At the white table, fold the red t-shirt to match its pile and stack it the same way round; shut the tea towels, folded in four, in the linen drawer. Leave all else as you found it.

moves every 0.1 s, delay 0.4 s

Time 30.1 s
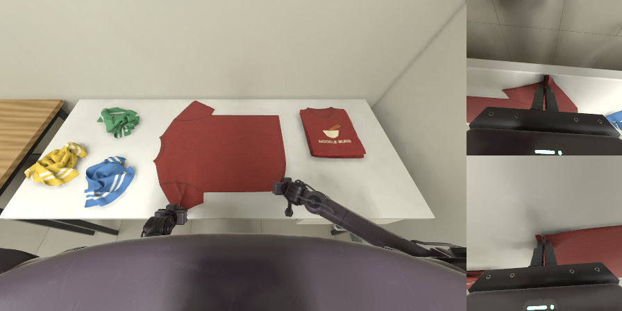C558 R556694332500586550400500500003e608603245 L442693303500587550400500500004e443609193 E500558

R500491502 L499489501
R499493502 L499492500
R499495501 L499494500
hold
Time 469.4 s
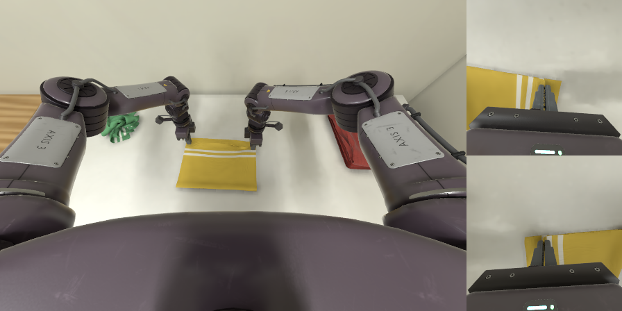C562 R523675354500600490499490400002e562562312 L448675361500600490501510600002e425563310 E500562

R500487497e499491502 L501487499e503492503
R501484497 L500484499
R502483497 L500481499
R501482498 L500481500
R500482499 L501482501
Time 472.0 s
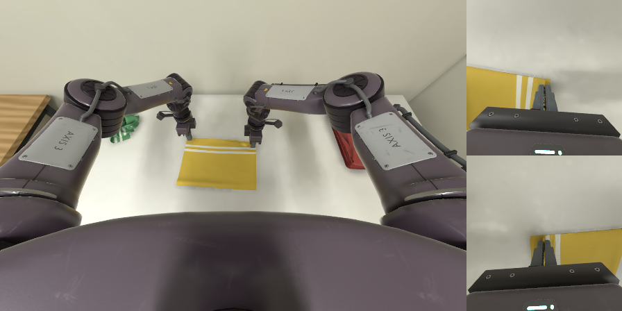C562 R523675357499599490499490401002e559563312 L448675367500600490500510600002e432565311 E500562

R500500504505500500500 L500499503504500500500
R501500503504500500500 L501499503504500500500
R502500503503500500500 L500499502503500500500
R501500506503500500500 L500500503504500500500
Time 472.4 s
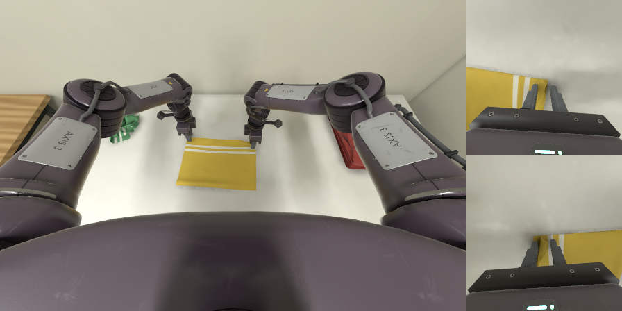C562 R523675359500600494499494400025e559563312 L448676368500600494500506600026e432565310 E500562

R500500508504500500500 L501500504505500500500
R500500509505500500500 L500499505504500500500
R501499510505500500500 L500499505504500500500
R501499511504500500500 L500499505505500500500
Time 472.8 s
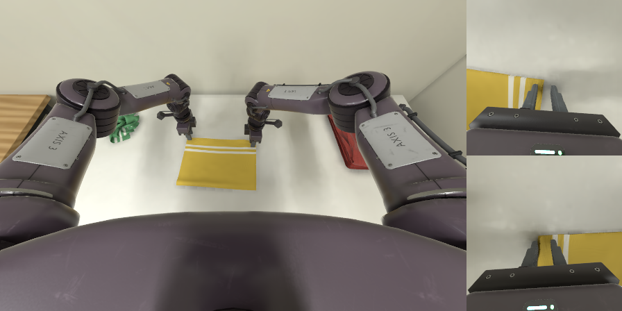C562 R523675361500600499499499400025e561563312 L448676371500600499500501600026e430565310 E500562

R501499511504500500500 L500499504505500500500
R501499510505500500500 L500498505505500500500
R501499509505500500500 L500498505504500500500
R501499505 L500499502503500500500
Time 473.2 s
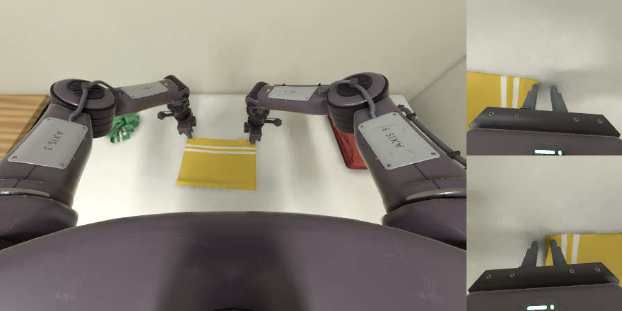C562 R523676366500600506499506400025e561563312 L448676374500600506500494600026e428565310 E500562

hold
L501499498
hold
hold
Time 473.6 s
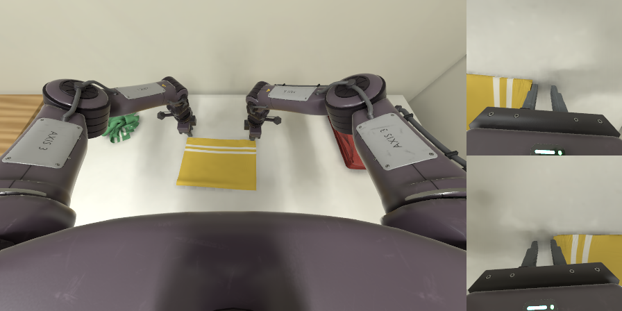C562 R523676371500599512499512401025e560564312 L448676376500599512500488599026e425564309 E500562

hold
R501494499500499500500 L500493499499501500500
R501488499500498500500e498491502 L501488498499502501500
R501484498499495500500 L504484495499504501500
R501483497498492499503 L507482489498507501503
R502485495498489499500 L512481483498511501500
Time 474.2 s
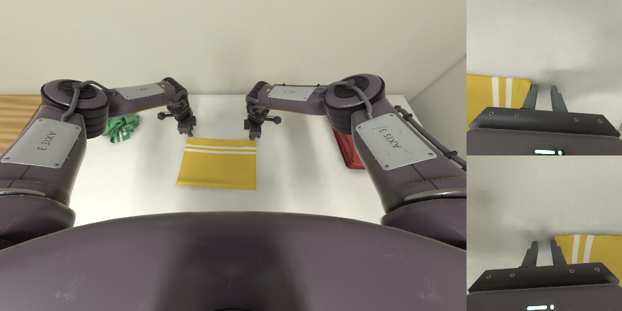C562 R523676371500599512499512401025e560564312 L448676376500599513500487599026e425564309 E500562

R502487494499486499505 L518484476497515501505e498484502
R502489493499484498500 L521485473497517501500e500483502
R502490494499484498500e500496500 L522485472498517501500
R502490494499484499500e503497500 L521486472498516501500
